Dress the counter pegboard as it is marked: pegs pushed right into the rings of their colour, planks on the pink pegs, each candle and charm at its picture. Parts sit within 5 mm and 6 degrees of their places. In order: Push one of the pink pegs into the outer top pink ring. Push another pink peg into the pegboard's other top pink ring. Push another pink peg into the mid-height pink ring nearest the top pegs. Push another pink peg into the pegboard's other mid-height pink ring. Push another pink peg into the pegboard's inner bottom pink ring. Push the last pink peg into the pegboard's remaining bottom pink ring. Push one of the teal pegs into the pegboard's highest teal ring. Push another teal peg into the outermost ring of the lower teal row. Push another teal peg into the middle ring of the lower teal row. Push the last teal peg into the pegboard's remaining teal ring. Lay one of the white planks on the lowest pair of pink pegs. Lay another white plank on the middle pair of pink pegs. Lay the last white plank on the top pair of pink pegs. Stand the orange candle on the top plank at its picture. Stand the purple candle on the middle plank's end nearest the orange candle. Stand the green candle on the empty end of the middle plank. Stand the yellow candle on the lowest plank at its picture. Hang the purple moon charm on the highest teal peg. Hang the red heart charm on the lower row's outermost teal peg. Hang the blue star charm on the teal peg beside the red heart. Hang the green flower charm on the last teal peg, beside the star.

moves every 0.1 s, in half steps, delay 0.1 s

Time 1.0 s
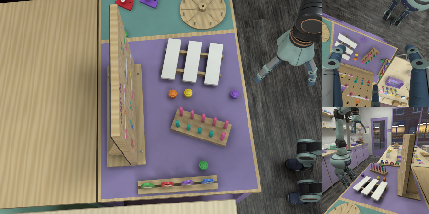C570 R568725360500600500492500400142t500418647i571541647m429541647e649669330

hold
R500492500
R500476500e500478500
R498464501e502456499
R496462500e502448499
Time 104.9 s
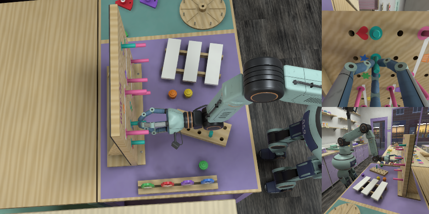C570 R460799347400499496499413549008t500490645i512507645m490505645e549718346

R479500498
R484500499
hold
Rt500514493i481490488m520491487
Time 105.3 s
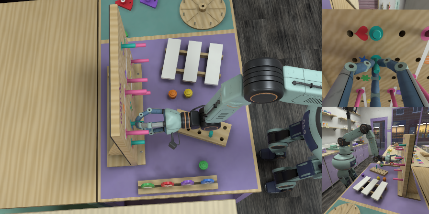C570 R458799347400499496499413549007t500490645i512507645m490506645e549719346

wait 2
R493500499
R498500501t500510495i486492492m515493491
R498500501t500503498i495497497m505497497
Rt500499500i501500500m499500500
Rt500497500i502501500m498501500
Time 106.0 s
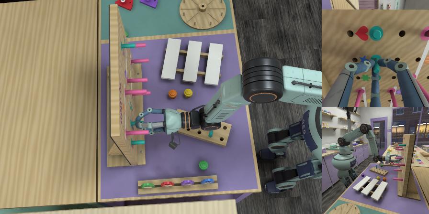C570 R458799347400499496499413549010t500489646i513508645m489506645e549718346

R497500499t500495500i504502500m496502500
Rt500491500i506504500m494504500
Rt500492501i507504501m494504501
Ri502501501
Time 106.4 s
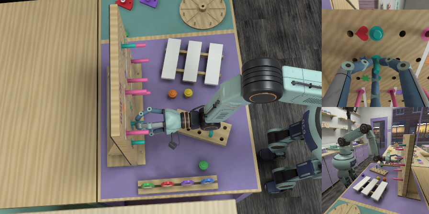C570 R458799347400499496499413549021t500482646i517510645m485509645e549718346

Ri500500501
hold
hold
R525500502
R550500503499500498500t500501500i499499500
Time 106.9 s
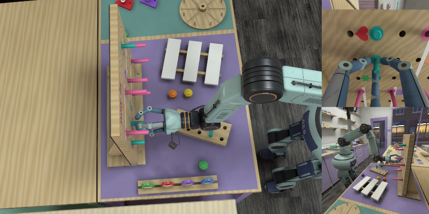C570 R458799347400499496499413549026t500479647i519511646m482511646e549718346

R561498503501500484500t500500501
R563500502503502468500t500499500
R564502499504502456500t500499500
R562506496503502450500
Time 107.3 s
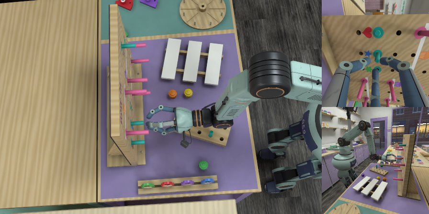C570 R472800347401515497486414548026t500479647i518510646m482511646e556704346

R562506496503502446500
R564506495505502445500t500501500i501500500
R566506494506500446500
R567508493503500446500
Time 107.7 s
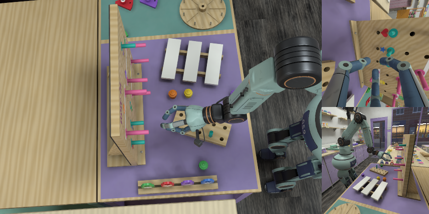C570 R486802346414551500454424546026t500479647i518510646m482511646e569686344

R568508495503500446500
R570506494503500446500
R572508493502500446500
R572510493501502445500
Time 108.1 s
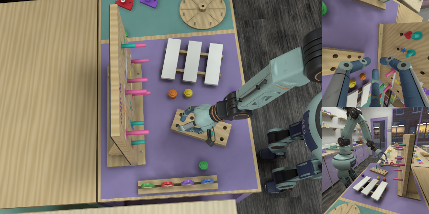C570 R503805345441581501428447545026t500479647i518510646m482511646e580677342

R568514495502500446500
R564518495500500447500
R554526497499502450500
R543532498500502452500
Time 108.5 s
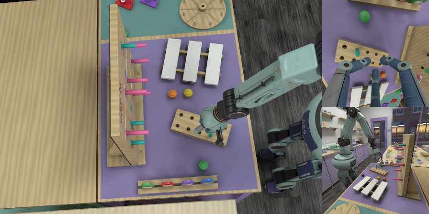C570 R519809343476597501414478545026t500479647i518510646m482511646e581676342

R526536499500500462500
R513534499499500474500
R504522500499500487500
R501512502500500496500
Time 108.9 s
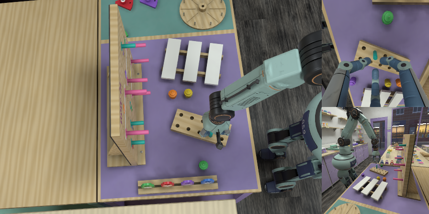C570 R524815343499600500411499545026t500479647i518510646m482511646e574681342

hold
hold
hold
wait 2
R498516501
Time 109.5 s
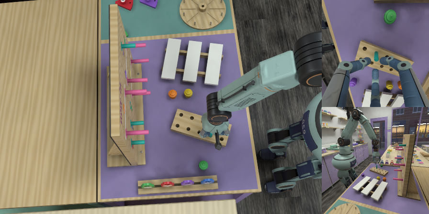C570 R525817343501600500411500545026t500479647i518510646m482511646e573683342

R495534503
R495544503
R498544501t500503500i497499500m503498500
R500534500t500506498i493497498m506496498
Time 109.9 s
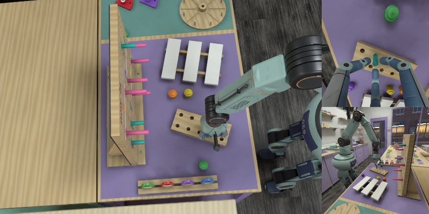C570 R524825344501600500411501546025t500480647i518510646m482510646e567688342

R500520500t500502500i497499500m502499500
R500508500t500506498i492496497m507496497
Rt500499501i501501501m499501501
Ri502501501
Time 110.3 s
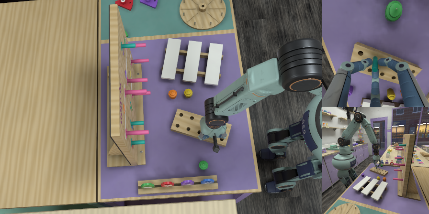C570 R524828344501600500411500546013t500485646i512507645m487507645e566690342

Rt500503501i499499502m501500502
hold
Rm503498500
Rt500505498i494496497m506496497
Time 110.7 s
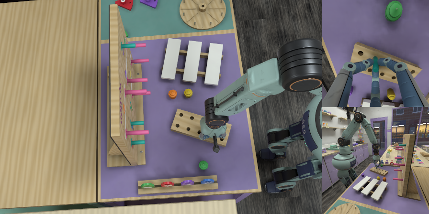C570 R524828344501600500411500546012t500487647i512507647m487508647e566690342

Rt500513493i483490489m516490490
R500502500t500517490i478487484m521487485
Rt500514492i482490488m517490489
Rt500512494i484491490m516491491
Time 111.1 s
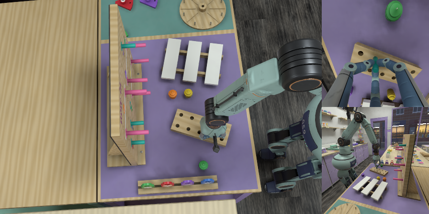C570 R524828344501600500411500545008t500489646i511506646m489506645e566690342

Ri484492490m515492491
R500496500
R500484500t500511494i485492491
R500468500
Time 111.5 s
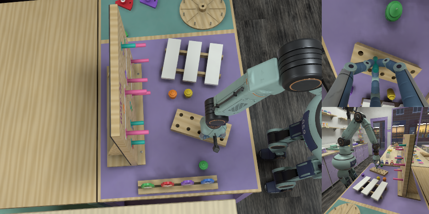C570 R524828344501600500411500545008t500489646i511506646m489506646e566690342

R500450500i486492491m514492491
R498438501499500503500m514492492
R492438502500500515500
R483448506502498532500
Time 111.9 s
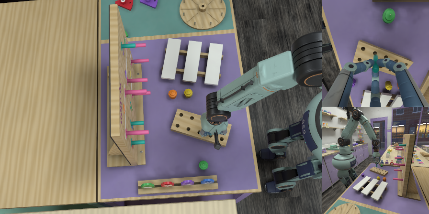C570 R523816344498600500411498546008t500489646i511506646m489506646e572683342

R466460513502498543500
R449468519503500549500
R440476523504500551500
R437482525502500552500
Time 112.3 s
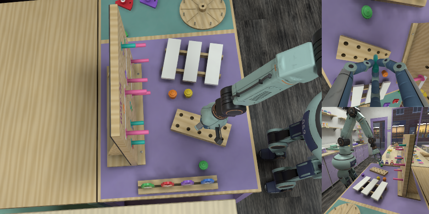C570 R514808347466594502416468545008t500489646i511506646m489507646e581676343

R435488530500502553500
R432490534500502553500
R434492533498500554500
R435492532496500553500
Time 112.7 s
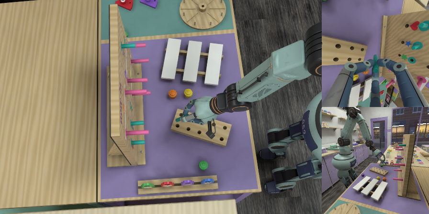C570 R497804354429571503438436545008t500489646i511506646m489507646e576680347

R438492533496500553500
R440492532496500553500
R443494529496498553500
R444496526495498555500
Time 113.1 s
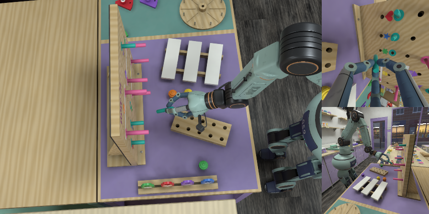C570 R483801361408539501466419547008t500489646i511506646m489507646e564693354

R445496519495496551500
R449498515497496546500
R458500509497496537500
R468504502498496525500
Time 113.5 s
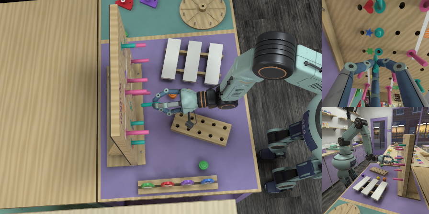C570 R473799364400509498491413549008t500489646i511506646m489507646e556707358

R480502500500498513500
R489502501i486493492m514493492
R496500500
hold
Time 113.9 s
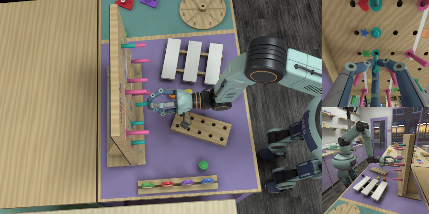C570 R469799365400501497498413549008t500489646i511506646m489507646e552715359

hold
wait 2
R491500500501500502500
R484500499499498503500
R482500499
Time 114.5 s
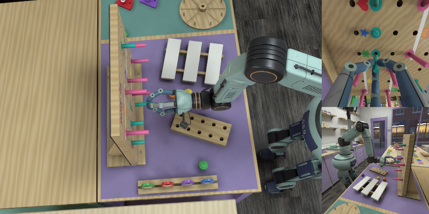C570 R468799365400500497498413549008t500489646i511506646m489507646e552715359

R485500500
R486500498
R486500498
R487500500
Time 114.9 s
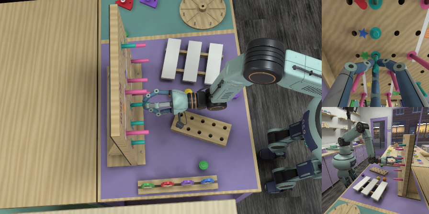C570 R464799364400500496498413549008t500489646i511506646m489507646e551717359

R488500499
R488500499
Ri485492491m515492491
hold
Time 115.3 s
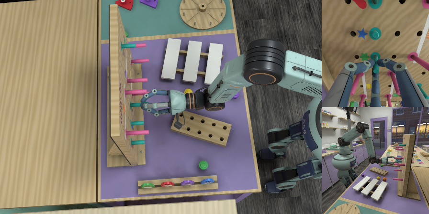C570 R463799364400500496498413549008t500489645i511506646m489507645e551717358

Rt500511494i484492490m515491491
R489500501
R478500499t500512494i483492490m516491491
R466500498m517491490
R463500497t500513493i482491489
R468500497
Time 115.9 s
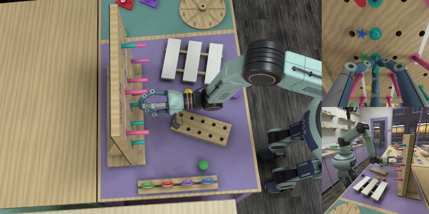C570 R460799364400500496498413549008t500489645i511506645m489507645e551718358

R475500498
R480500500
Ri482490489m517489489
Rm518489489
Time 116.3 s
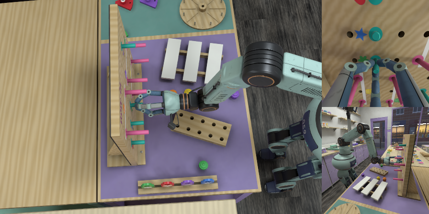C570 R458799364400500496498413549008t500490645i510506645m489507645e550719358

Rt500513493i482489488m518489488
Ri481489488
hold
R493500499
R500500500t500511494i485492491m515492491
Rt500504498i495497497m505497497
Rt500499500i501500500m499500500
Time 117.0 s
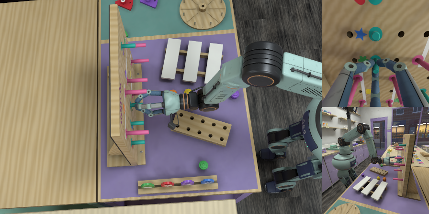C570 R458799364400500496498413549008t500489645i511506645m489506645e550718358

Rt500497500i503501500m498501500
R498500501t500495500i504502500m496502500
Rt500491500i506504500m494504500
Rt500492501m494504501
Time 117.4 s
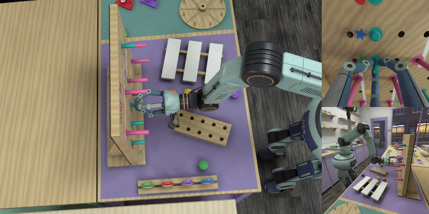C570 R458799364400500496498413549015t500485645i514507645m486508645e550718358

Rt500495501i504503501m497502501
hold
hold
R525500502
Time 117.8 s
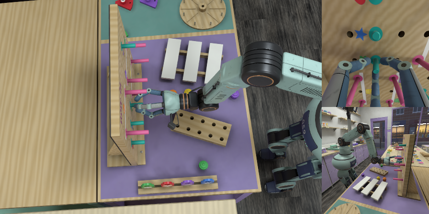C570 R458799364400500496498413549027t500479646i518511646m481511646e550718358

R551500505t500493500i506503500m494503500
R574502517t500492500i507504500m493504500
R587510530
R593518549505500496500
